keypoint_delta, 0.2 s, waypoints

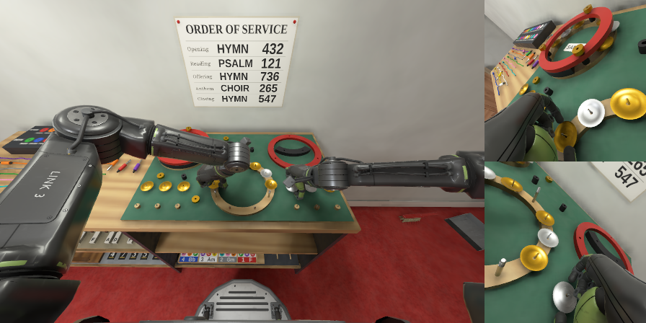R 183 499 348, -1 100 0, -19 0 98, 30, tips 15 16 107, 16 78 107, 6 44 74, -10 40 66, -22 39 59. L -105 489 357, -2 100 0, 91 1 -41, 23, tips 17 -21 107, 17 -73 108, 6 -45 64, -10 -42 58, -22 -41 52. Base. Head 0 46. Camera 514, 0 72 70, 100 0 0

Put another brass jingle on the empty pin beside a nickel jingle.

R500499501501500494500500503t500500500i500500500m500500499r500501499l501500499 L500502500486500506514500494t500496499i500504499m500500500r500500500l500500501 B499500500
